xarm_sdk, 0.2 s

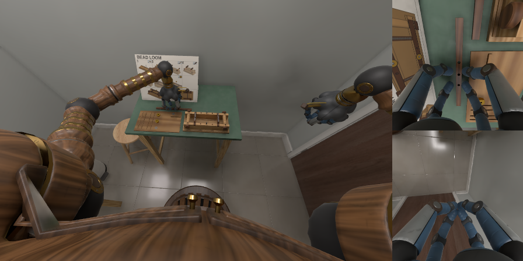R 556 -510 218, 27 -15 -95, 72 -62 31, 5, tips 0 -13 178, 11 0 179, 0 12 178, -12 0 178. L 716 246 31, 0 0 -100, -66 -75 0, 38, tips 0 29 179, 28 0 179, -1 -29 179, -28 0 179. Base. Camera 104 7 731, 52 6 -85, 12 -99 0
right.set_servo_cartesian([556.3, -509.7, 217.7, 162.1, -3.4, 50.1])
right.set_gripper_position(21)
right.move_thumb(0.0, -12.7, 178.4)
right.move_index(11.4, -0.2, 178.5)
right.move_middle(-0.2, 11.7, 178.4)
right.move_ring(-11.9, -0.3, 178.1)
left.set_servo_cartesian([715.5, 245.9, 31.0, -180.0, 0.0, -41.6])
left.set_gripper_position(164)
left.move_thumb(0.0, 28.5, 178.5)
left.move_index(28.5, 0.4, 178.6)
left.move_middle(-0.6, -28.8, 179.2)
left.move_ring(-27.7, 0.2, 178.6)
base.move(0.0, 0.0, 0.0)

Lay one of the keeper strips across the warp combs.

right.set_gripper_position(0)
right.move_thumb(0.0, -10.5, 177.4)
right.move_index(7.4, -0.2, 176.5)
right.move_middle(-0.2, 7.6, 176.4)
right.move_ring(-8.8, -0.2, 176.1)
left.set_servo_cartesian([715.4, 245.9, 26.3, -179.9, -0.1, -41.6])
left.set_gripper_position(166)
left.move_thumb(0.0, 28.6, 178.5)
left.move_index(28.6, 0.4, 178.5)
left.move_middle(-0.5, -28.7, 179.3)
left.move_ring(-28.0, 0.2, 178.7)
base.move(0.1, 0.0, 0.0)
